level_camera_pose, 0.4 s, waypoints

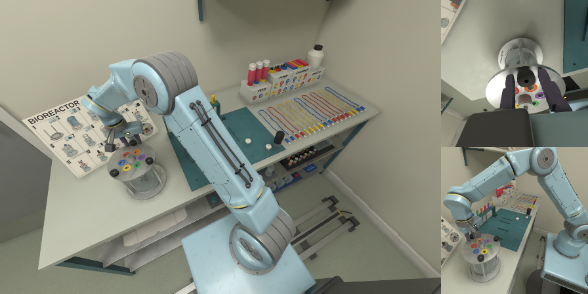R -362 520 440, 0 100 0, 95 0 30, 36. Base. Camera 711, 0 78 63, 100 0 0
R410630360500600500595500530036 B500500500

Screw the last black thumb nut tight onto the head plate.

R412630357500600500534500594036
